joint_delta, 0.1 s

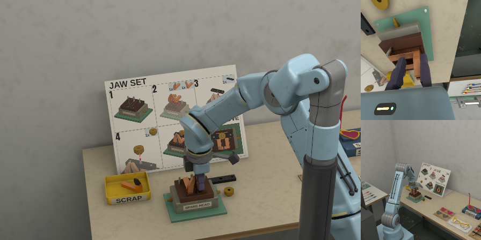R joints -21 34 11 99 -24 56 -69, 515 254 913, 0 0 -100, -100 0 0, 32. Torso joints 464. Base. Camera -777 531 1877, 85 -15 -50, -20 -98 -4

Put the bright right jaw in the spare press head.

R500493501500499508497500 B500500500
